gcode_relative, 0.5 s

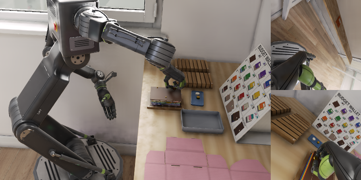R 415 -283 824, 1 1 -100, 89 -46 0, 4, tips 17 33 105, 19 59 106, 7 44 72, -10 40 64, -21 39 58. L 175 -23 607, -40 -91 -8, -52 16 84, 96, tips 15 12 123, 21 -106 124, 4 -106 125, -13 -107 122, -28 -104 102. Base. Camera -338 -1427 1616, 37 78 -51, 91 -41 3

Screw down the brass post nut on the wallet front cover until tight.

T1 G91 G1 X-2.2 Y2.8 Z0.3 A0.1 B0.6 C-57.6 S0.0
T1 M100 (thumb) 1.1 4.1 -2.4
T1 M100 (index) 1.3 -4.7 -1.5
T1 M100 (middle) 0.0 0.1 -4.5
T1 M100 (ring) 0.1 -0.1 -4.3
T1 M100 (little) -0.4 0.8 -3.2
T2 G91 G1 X0.3 Y0.4 Z-0.1
